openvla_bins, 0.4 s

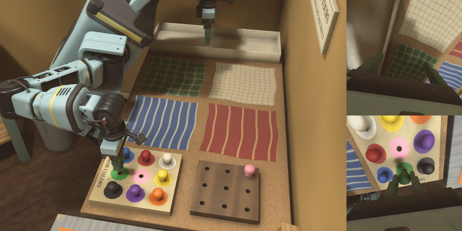R -163 139 1116, 1 73 68, -18 67 -72, 31. L 134 -329 1495, 1 74 67, -3 67 -74, 110. Base. Camera 1730, -1 -74 -67

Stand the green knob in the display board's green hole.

128 134 132 128 128 128 60 128 128 128 128 128 128 255 128 128 128
